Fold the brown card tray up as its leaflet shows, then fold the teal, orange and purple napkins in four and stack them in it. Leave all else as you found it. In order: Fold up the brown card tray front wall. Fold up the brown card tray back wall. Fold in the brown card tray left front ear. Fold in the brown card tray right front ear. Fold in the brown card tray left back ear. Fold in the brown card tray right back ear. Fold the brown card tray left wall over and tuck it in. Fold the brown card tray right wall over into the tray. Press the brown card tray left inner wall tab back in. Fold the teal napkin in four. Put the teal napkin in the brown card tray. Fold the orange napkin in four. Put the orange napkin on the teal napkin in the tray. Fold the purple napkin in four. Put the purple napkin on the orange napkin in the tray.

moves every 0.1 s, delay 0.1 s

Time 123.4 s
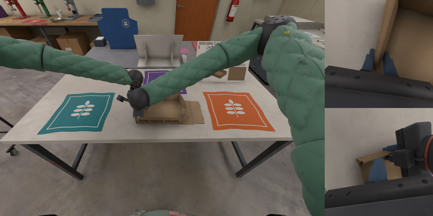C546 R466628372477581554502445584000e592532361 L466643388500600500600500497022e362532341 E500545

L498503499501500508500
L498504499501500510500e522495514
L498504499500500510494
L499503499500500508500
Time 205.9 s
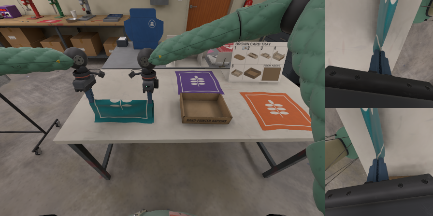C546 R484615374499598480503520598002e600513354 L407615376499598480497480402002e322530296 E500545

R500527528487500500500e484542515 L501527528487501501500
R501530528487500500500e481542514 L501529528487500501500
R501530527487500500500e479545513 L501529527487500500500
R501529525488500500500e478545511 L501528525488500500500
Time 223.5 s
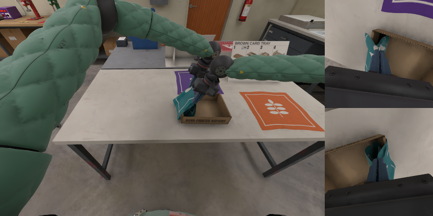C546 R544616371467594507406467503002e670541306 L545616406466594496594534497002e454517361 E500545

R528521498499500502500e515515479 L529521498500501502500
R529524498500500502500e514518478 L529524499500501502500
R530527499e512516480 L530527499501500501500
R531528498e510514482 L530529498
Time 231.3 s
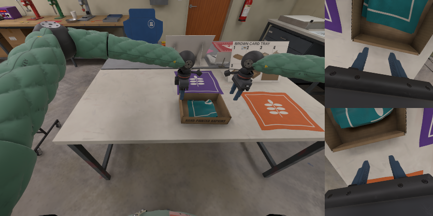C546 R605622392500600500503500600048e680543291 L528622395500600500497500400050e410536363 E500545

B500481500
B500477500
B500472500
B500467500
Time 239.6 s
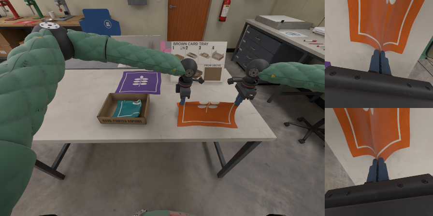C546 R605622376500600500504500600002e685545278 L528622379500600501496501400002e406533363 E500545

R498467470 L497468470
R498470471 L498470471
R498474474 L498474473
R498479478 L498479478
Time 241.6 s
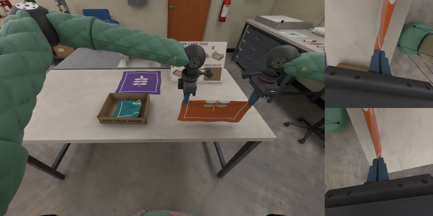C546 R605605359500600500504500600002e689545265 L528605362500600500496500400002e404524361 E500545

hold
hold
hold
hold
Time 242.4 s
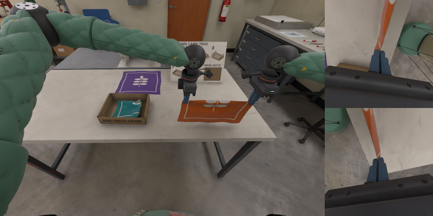C546 R605605359500600500504500600002e689545265 L528605362500600500496500400002e404524361 E500545

R499507510494500500500 L499507509494500500500
R499512516490500500500 L499513516490500500500
R499517521488500500500 L499517522487500500500
R499520526486500500500 L499521526486500501500
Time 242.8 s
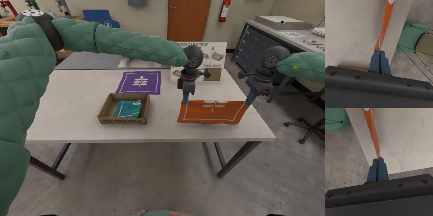C545 R605610365499599489504511599002e685543277 L528610368500599488496488401002e404533363 E500545

R499524528485500500500 L499525528485500501500e517532508
R499527530484500500500e474501555 L499528529484500500500
R500529529484500500500e471502555 L499529530485500500500
R499529529485500500500 L499530529485500500500
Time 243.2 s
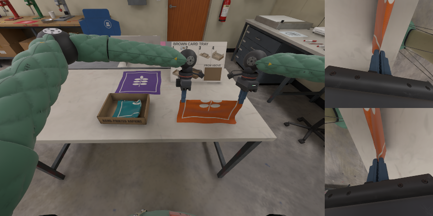C546 R605622377499594465504535594002e676543297 L528622381499594465496465406002e410547365 E500545

R499529528485500500500 L499530527485500501500
R499528526486500500500 L499528526486500501500
R499527524487500500500 L500527524487500500500
R500524521489500500500 L500525521489500500500
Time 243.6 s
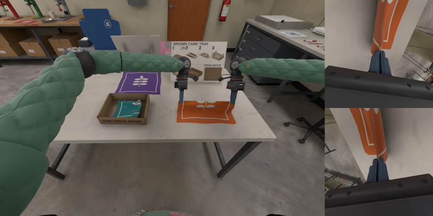C546 R605634388498585447504553584002e666547312 L528634392498585447497447416002e418558366 E500545

R499521519491499500500 L499522519491500500500
R499516518e471513531 L499516517
R499511515499500500500 L499511515499500500500
R499503509 L499505509
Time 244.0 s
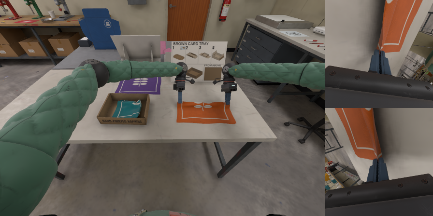C546 R605644397498576436503564576002e655553324 L529644400498577436497436424002e427569365 E500545

R500500502 L499500502
hold
hold
hold
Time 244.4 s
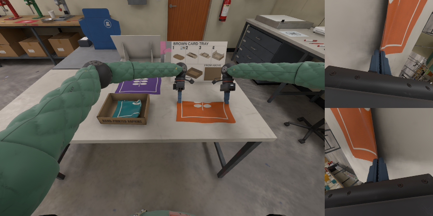C546 R606645400497577436503564577002e654553326 L529645403498577436497436424002e429570366 E500545

hold
R499499500 L499499500
L500499500
hold
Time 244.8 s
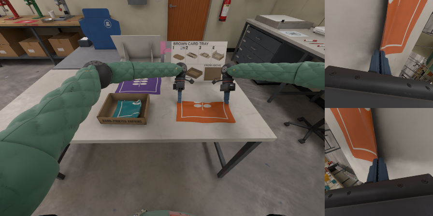C546 R606646400497577436503564577002e653553326 L529645403498577436497436424002e430570366 E500545

R500498499
hold
hold
hold
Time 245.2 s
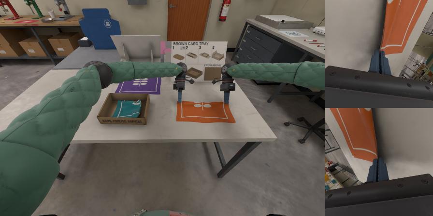C546 R606646400497577436503564577002e653554326 L529645404498577436497436424002e430570366 E500545

R499497499500500500514 L499498499500500500514
R499496499 L499497499
hold
R500497500500500500516 L499497499500500500518
R500491504 L499492504
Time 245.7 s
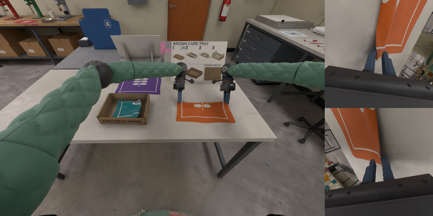C546 R606645400497577436503564576022e654553327 L529645404498576436497436424022e430570366 E500545

R499486510500500499506 L499486511500500500506
R499481514 L499481514
R498480514501501499500 L500480511501501499500
R494484508503505497500 L501485498504506497500
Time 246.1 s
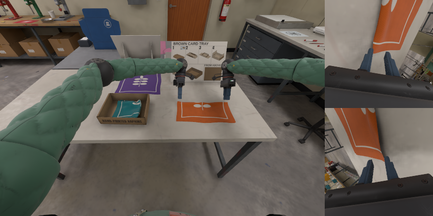C546 R606638406497577436504564577028e651551329 L529638409498577436496436423028e433566366 E500545

R489489502505510494504 L503490484508511494504
R487492499506512492500 L504492478509513493500
R486492500507513492500 L504491478509513493500e495492500
R487492500507513492500 L505493478508513493500e497493500
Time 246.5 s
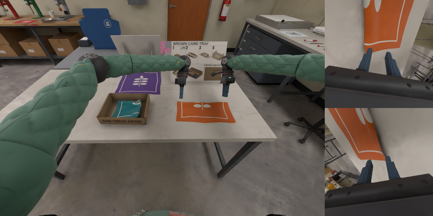C546 R601635407496582443524556579032e652548327 L531635401495584446476447419032e427561366 E500545

R488493500507513492504 L505494479508513492504
R488493501506512492500 L505493479508513492500
R487492501506512492500 L505492478509513492500
R487492500507512492500 L505492478509512493500
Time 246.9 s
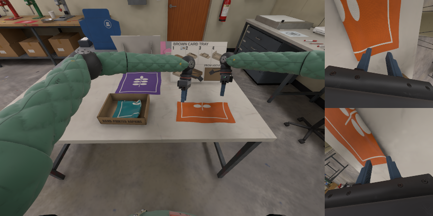C546 R596633408496587451543546578036e653545326 L533633393495590457457459419036e422559366 E500545

R488492499507513492504e495493504 L505492478508512493504
R488491500507513492500 L505492479508513493500
R487492501506513493500 L506492480508513493500
R486496498506514494500 L511495483507514495500
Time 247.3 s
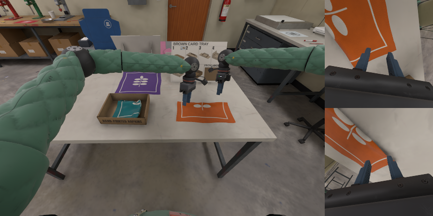C546 R591630408499592461562531572040e654540325 L536630384498595470438476426040e417556366 E500545

R485499495506515496500 L516499487506516497500
R485500494506516497500 L520501488506517498500
R484500494506516496503 L520501488506517498503
R484500494506516496500 L519500489506516498500
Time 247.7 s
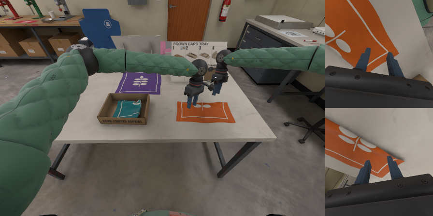C546 R584631407497596471581519555042e655538323 L544631378496598481419486444043e423554366 E500545

R484499494506516497500e496499504 L517500490505516498500
R484499494506516497500e496496503 L518500489505517498500e522500503
R484499494506516496500e496499504 L519500488506516497500e522499501
R485500494506517496500e496500504 L520499489506516497500
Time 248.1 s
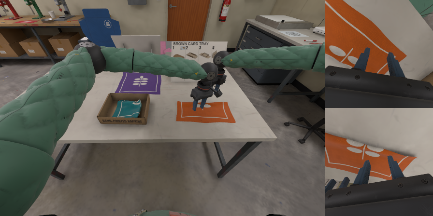C546 R579631405496598479592512538043e656536322 L552631375496599489408492462043e429552367 E500545

R485500495506516497503 L520500489506516498503
R485500495505516497500 L519500489506516498500
R485500494505516497500 L519499489506517498500
R484500493506516496500 L519500489506517498500
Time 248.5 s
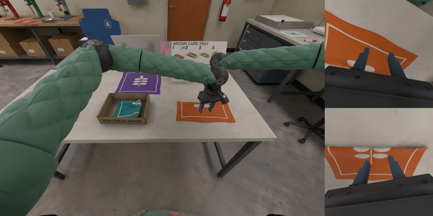C546 R572631403497599488599504514046e656534322 L561631370498600499401498485046e437551367 E500545

R486499494506515496500 L519500488506515498500
R491498497504509498500 L511499493504509499500
L503499497
R498499499500501500500
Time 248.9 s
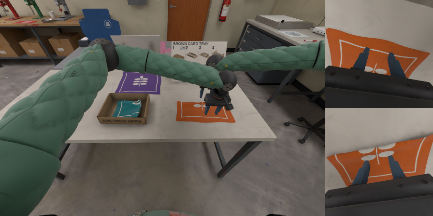C546 R568632402500600495600500497046e655532323 L567632367500600506400500503046e443550367 E500545

hold
R499498499
hold
hold
hold
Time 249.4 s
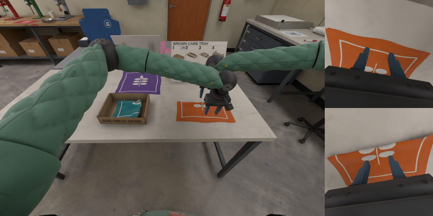C546 R568632402500600495600500497046e655532323 L567632367500600506400500503046e443550367 E500545

R499498499 L499498499
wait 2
R498510499500502500500 L495510499500502499500
R498522499500503500500e492513511 L492523500500504499500
R497529500500504500500e491514512 L491529501499505500500
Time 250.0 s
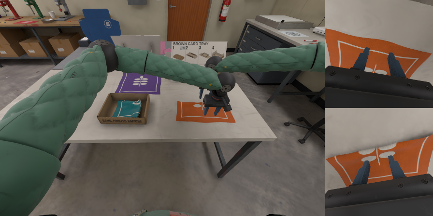C546 R567637402500600495600500494046e654534325 L565637367501600505400500506046e442553367 E500545

R497527500500504500500 L492526502500505500500
R499518499 L495519500
R499509498 L498510499
R499506498 L499506498
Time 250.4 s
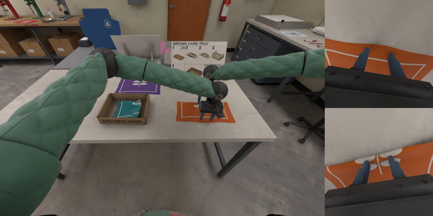C546 R567646402499600495600500491046e652538326 L564646367501600505401500510046e441558367 E500545

R499506499 L499506498
L499503499
hold
R499500499
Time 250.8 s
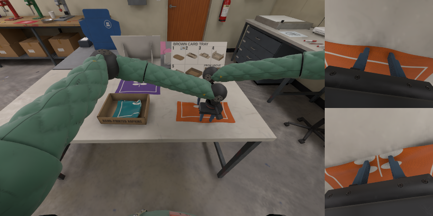C546 R567648402499600495600500491046e652539327 L564648368501600505401500510046e441559367 E500545

R499500499500500500493 L499500499500500500492
hold
R499500499500500500493
hold
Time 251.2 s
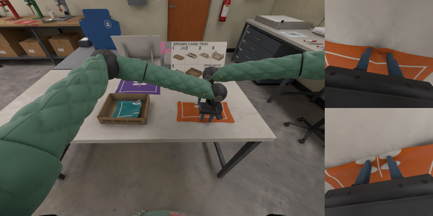C546 R567648402499600495600500491039e652539327 L564648368501600505401500510039e441559367 E500545

R499500499500500500493 L499500499500500500494
hold
hold
hold
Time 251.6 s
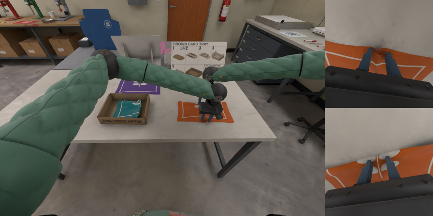C546 R567648402499600495600500490033e652539328 L564648368501600505401500510033e441559367 E500545

R499500499500500500493 L499500499500500499493
hold
L499500499500500500500
R499500498500500500493 L499500499500500500493
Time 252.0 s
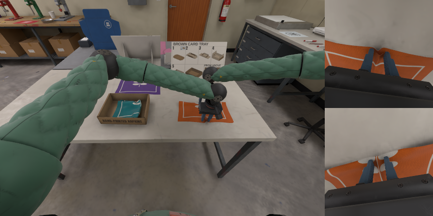C546 R567648402500600495600500490026e652539328 L563648368501600505401501510026e441559367 E500545

hold
hold
R499500499500500500493 L499500498500500500493
hold
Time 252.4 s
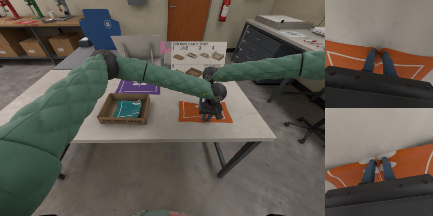C546 R567648402500600495600500490013e652539327 L563648368501600505401500510013e441559367 E500545

R499500499500500500495 L499500498500500500495
hold
L499500499500500500495
hold
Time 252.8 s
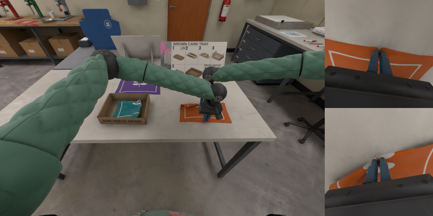C546 R567648402500600495600500490008e652539327 L563648368501600505401500510002e441559367 E500545

hold
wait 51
R499494498 L499494498
R499487498 L499487498
R498477499 L498478498
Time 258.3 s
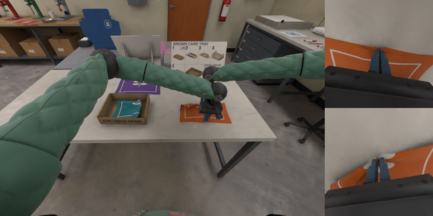C546 R567647402500600495600500490006e652539327 L563647368501600505401500510002e441559367 E500545

R496470499500499500495 L496470499
R493465499e495486502 L494465499
R491464500 L492464499500499500500
R488461500 L489462500
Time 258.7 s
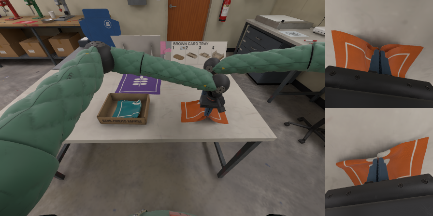C546 R565633402499600495600500491002e653533325 L561634368501600505400500510002e438552367 E500545

R486460500500499500500 L487460500499499500500
R482458500 L483458500e484478498
R479460500500499500500 L480460499500499500500e482481498
R475461500500498499500 L477461500e479483497
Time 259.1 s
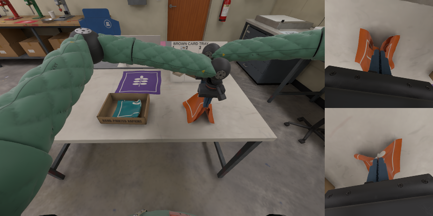C546 R559617402499600495600500492002e651526325 L556616368501600505400501508002e431542367 E500545

R472461501 L474462501500499500500
R469465500500499500500 L470464500499498500500
R469467501 L470467500
R480481499 L481481499
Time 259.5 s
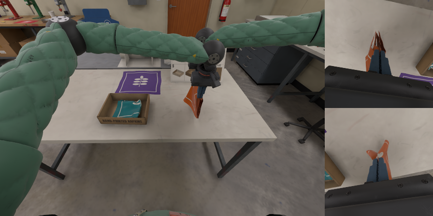C546 R547601403500600495600500494002e645518329 L544601369501600505400501506002e420533365 E500545

R493492499
L501499499
hold
hold
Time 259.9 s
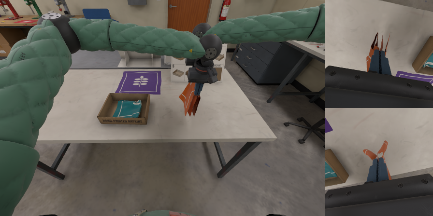C546 R544598403499600495600500494002e642516330 L542598369501600505400500506002e416531364 E500545

hold
R496498498e493501506 L496498499
R496499499
hold
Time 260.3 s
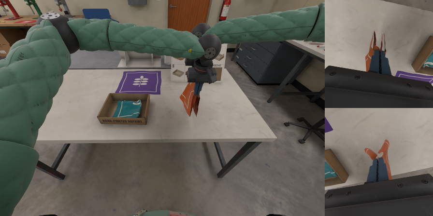C546 R543598403500600495600500494002e642516331 L541598369501600505400501506002e415531363 E500545

L499499498
hold
hold
L499498499
